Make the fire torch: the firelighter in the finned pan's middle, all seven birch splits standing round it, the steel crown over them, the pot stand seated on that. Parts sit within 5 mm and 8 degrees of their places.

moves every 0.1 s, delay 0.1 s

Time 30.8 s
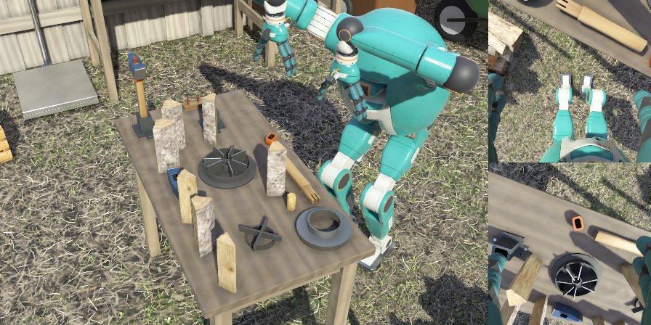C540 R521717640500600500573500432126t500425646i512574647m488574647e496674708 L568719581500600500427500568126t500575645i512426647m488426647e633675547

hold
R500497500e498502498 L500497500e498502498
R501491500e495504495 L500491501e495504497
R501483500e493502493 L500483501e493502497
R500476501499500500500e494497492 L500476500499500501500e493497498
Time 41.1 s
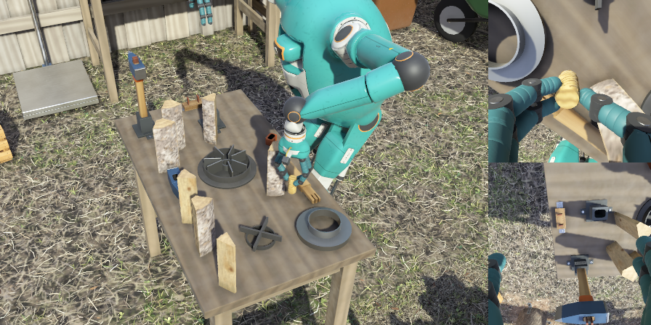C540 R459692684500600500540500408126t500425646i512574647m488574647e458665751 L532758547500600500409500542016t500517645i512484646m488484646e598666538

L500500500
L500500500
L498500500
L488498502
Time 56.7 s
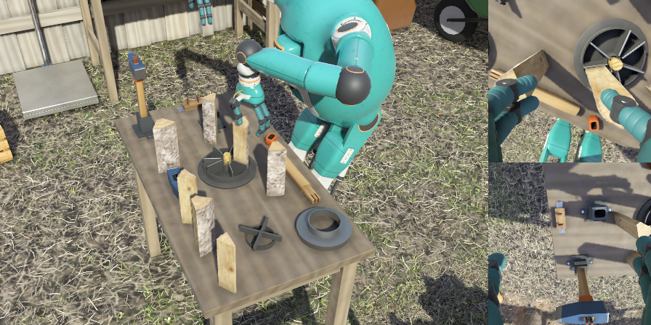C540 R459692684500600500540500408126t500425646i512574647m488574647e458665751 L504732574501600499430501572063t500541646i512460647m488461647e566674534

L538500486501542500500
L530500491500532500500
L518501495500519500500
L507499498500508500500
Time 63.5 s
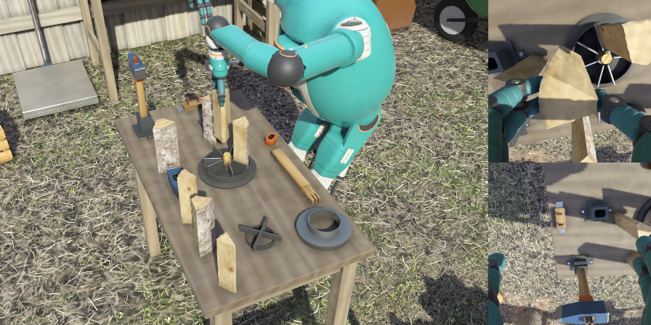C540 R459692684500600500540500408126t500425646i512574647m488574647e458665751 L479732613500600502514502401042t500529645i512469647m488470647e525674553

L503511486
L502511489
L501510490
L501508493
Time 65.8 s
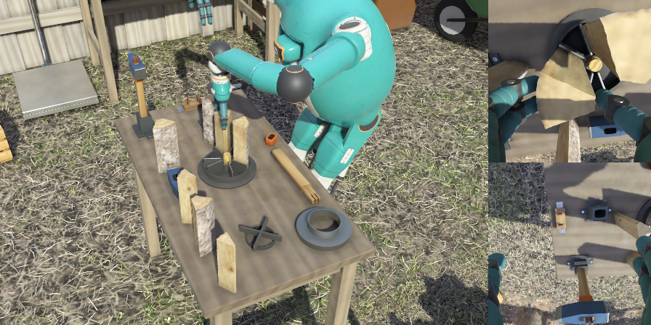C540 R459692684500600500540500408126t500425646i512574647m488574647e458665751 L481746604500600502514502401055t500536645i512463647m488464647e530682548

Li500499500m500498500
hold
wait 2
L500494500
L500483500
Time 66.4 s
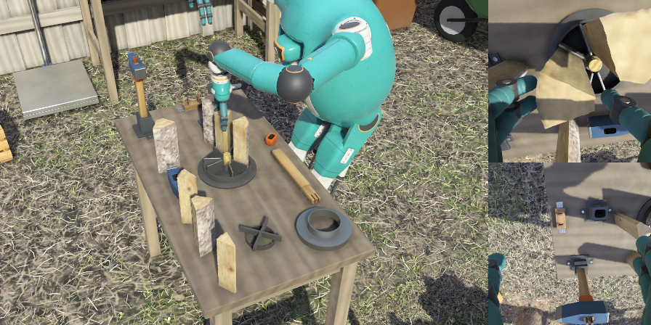C540 R459692684500600500540500408126t500425646i512574647m488574647e458665751 L481746604500600502514502401063t500541645i512460647m488461647e530682548

L498468497500499501500
L495453493500497500500
L488449484500493500500e505472501
L479455472500487500500
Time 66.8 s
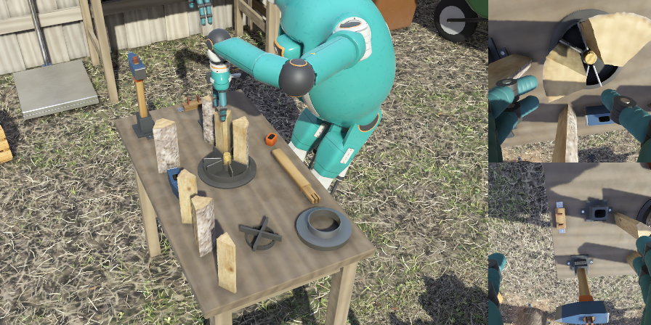C540 R459692684500600500540500408126t500425646i512574647m488574647e458665751 L480733603500600502516502401063t500541645i512460647m488461647e531676548

L472469460500482499500
L467484453499479499500
L466496449499477500500
L468500447499474500500
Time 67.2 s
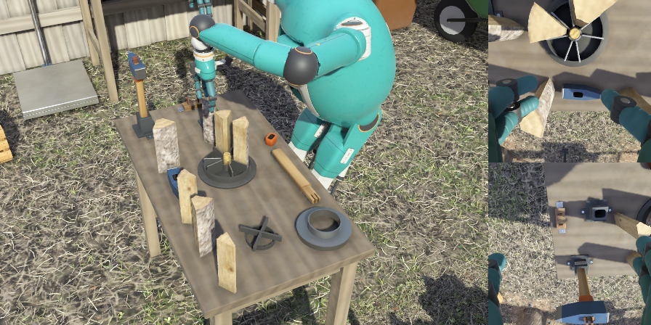C540 R459692684500600500540500408126t500425646i512574647m488574647e458665751 L468719587500600502539502408063t500541645i512460647m488461647e532669548

L476502445499473500500
L487505444498472500500
L496510444498474500500
L500515448499480500500
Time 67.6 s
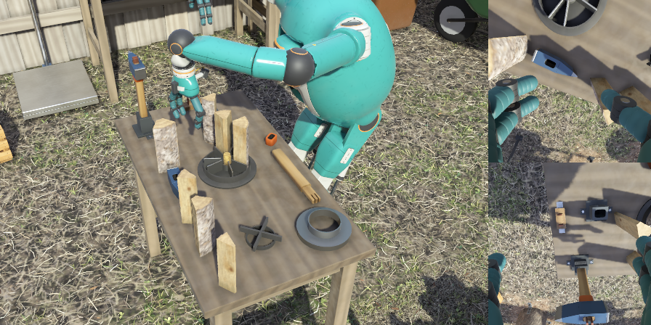C540 R459692684500600500540500408126t500425646i512574647m488574647e458665751 L458720564500600502572501431063t500541645i512460647m488461647e531670549

L501518453499485501500
L501520456499488501500
L501519462499491500500
L501516471499493500500
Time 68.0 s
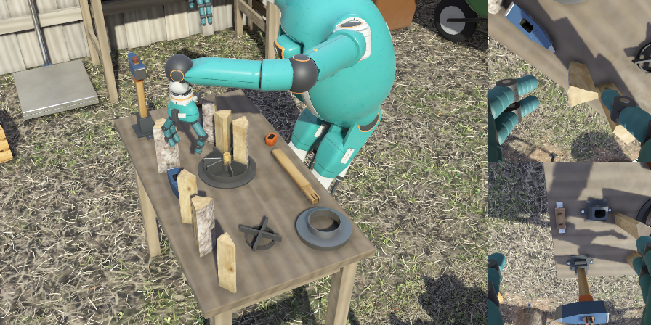C540 R459692684500600500540500408126t500425646i512574647m488574647e458665751 L458727543499600501587501451063t500541645i512460647m488461647e533674547

L500510481499496500500
L500504491500498500500
hold
L500500501
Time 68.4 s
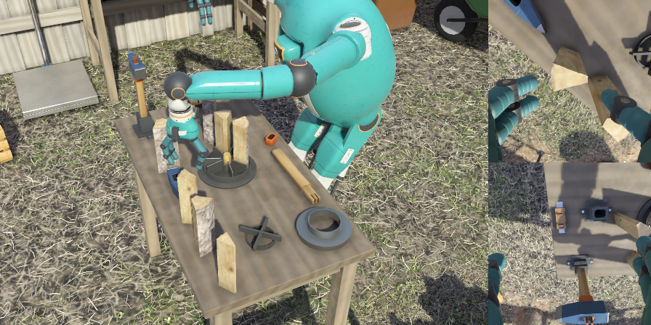C540 R459692684500600500540500408126t500425646i512574647m488574647e458665751 L458732534500600501591501458063t500541645i512460647m488461647e532677547

hold
L500505500
L500514500499500500500
L499522500
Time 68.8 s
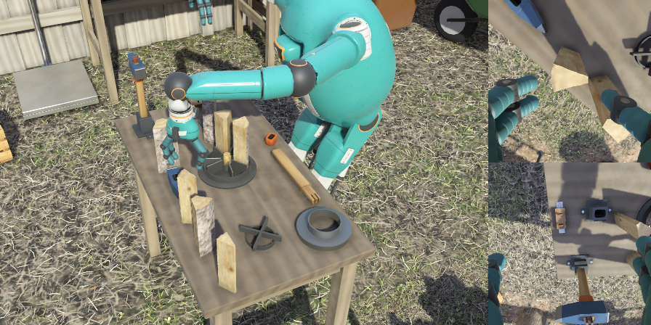C540 R459692684500600500540500408126t500425646i512574647m488574647e458665751 L458732534500600501591501458063t500541645i512460647m488461647e532677547

L499527500
L500528500
L500525500
L499518500
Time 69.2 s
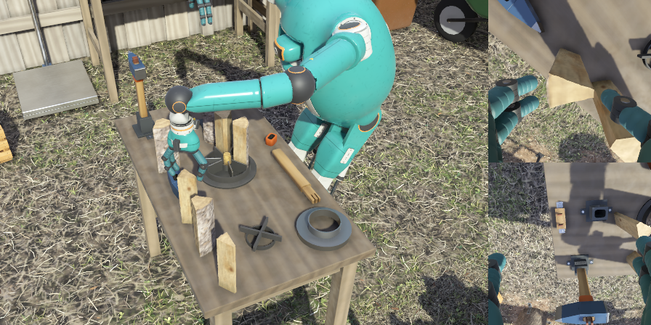C540 R459692684500600500540500408126t500425646i512574647m488574647e458665751 L458743534500600500591500458063t500541645i512460647m488461647e532682547

hold
hold
hold
hold
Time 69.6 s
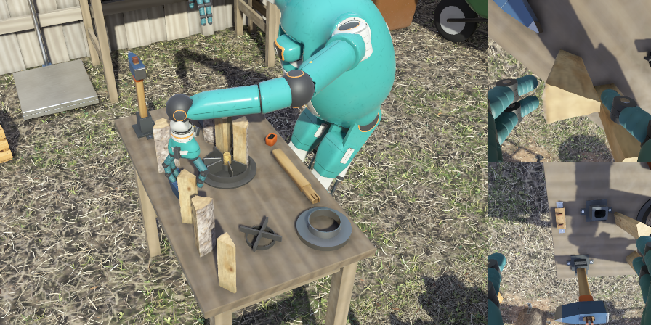C540 R459692684500600500540500408126t500425646i512574647m488574647e458665751 L458748534500600500591500458063t500541645i512460647m488461647e531685547

Lt500496501i500504500m500504500
Lt500495501i500505500m500505500
Lt500495500i500505500m500505500
Lt500495500i500505500m500505500
Lt500495500i500505500m500505500
Lt500495500i500505500m500505500
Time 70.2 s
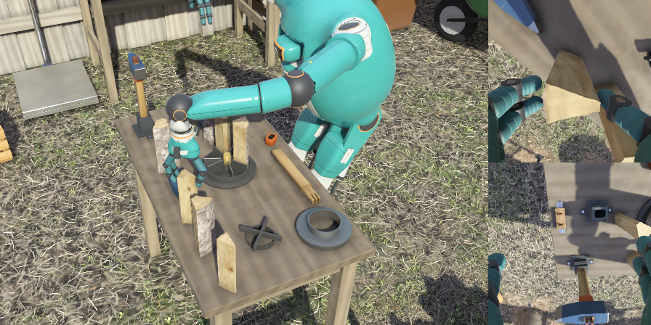C540 R459692684500600500540500408126t500425646i512574647m488574647e458665751 L458748534500600500591500458053t500536646i512465647m488465647e531684547

Lt500495500i500505500m500505500
Lt500499500i500505500m500506500
Lt500492498i500506499m500506499
Lt500478493i500515496m500515496
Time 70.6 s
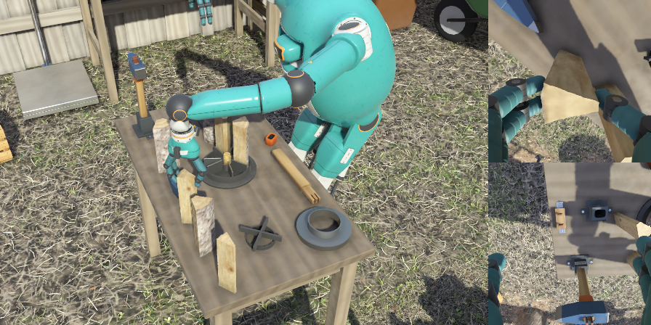C540 R459692684500600500540500408126t500425646i512574647m488574647e458665751 L458748534500600500591500458046t500533646i512469647m488470647e531684547

Lt500465486i500524492m500524492
Lt500463483i500527490m500527490
L500498500t500463484i500529490m500529490
L500488500
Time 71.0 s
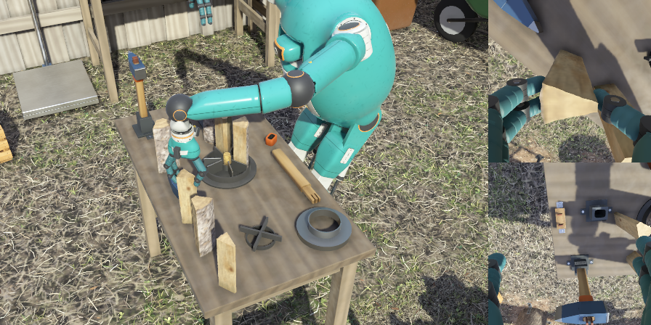C540 R459692684500600500540500408126t500425646i512574647m488574647e458665751 L458748534500600500591500458043t500530645i512470647m488471647e531685547

L500476500
L500468500
L500468500
L500479500
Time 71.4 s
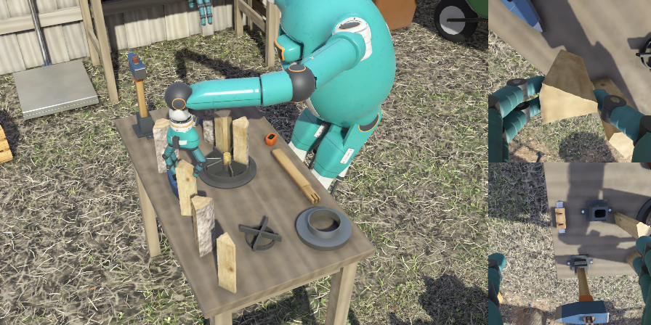C540 R459692684500600500540500408126t500425646i512574647m488574647e458665751 L458738534500600500591500458042t500530645i512470647m488471647e532681547

hold
hold
hold
L510498506499502500500
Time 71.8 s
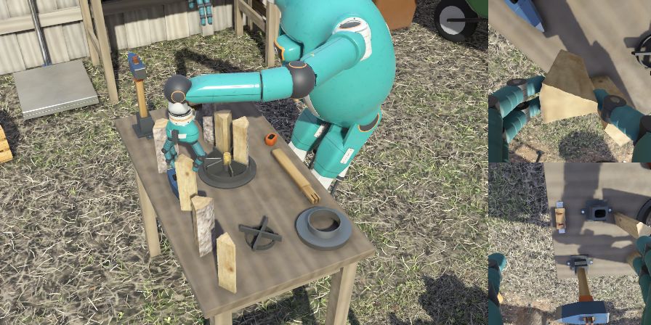C540 R459692684500600500540500408126t500425646i512574647m488574647e458665751 L458734534500600500591500458042t500530645i512470647m488471647e531678547

L522497512500505500500
L537496517500509500500e539489480
L547495522501512500500
L553494526501514499500
